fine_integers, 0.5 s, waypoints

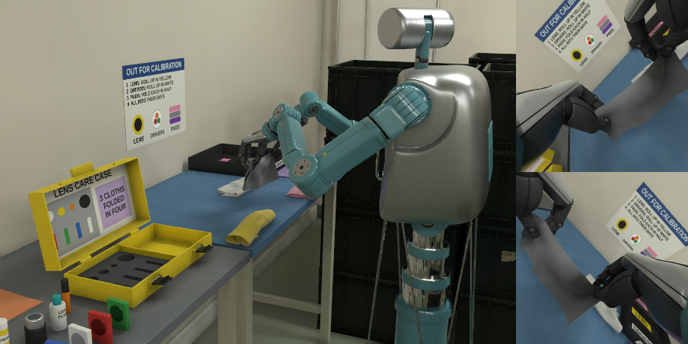R 568 -79 987, 17 3 -98, 97 14 18, 0, tips 15 42 123, 24 55 125, 4 56 125. L 567 81 978, 17 -2 -99, -98 13 -17, 0, tips 15 -43 124, 21 -58 126, 4 -54 124. Base. Camera -213 1799 1462, 39 -88 -26, -91 -40 1
56797,-7950,98697,19759,22837,2021,0,1482,4180,12260,2367,5494,12490,401,5566,12473,56660,8103,97794,-19861,22772,-1927,0,1537,-4251,12362,2111,-5768,12627,378,-5387,12428,0,0,0

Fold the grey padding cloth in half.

55946,-8061,97529,19713,22593,2304,0,1819,6482,11162,1994,3828,11708,465,4648,12055,55718,8319,96517,-19895,22484,-2216,55,1914,-6739,11133,1963,-3617,11696,484,-4713,12100,20,7,0
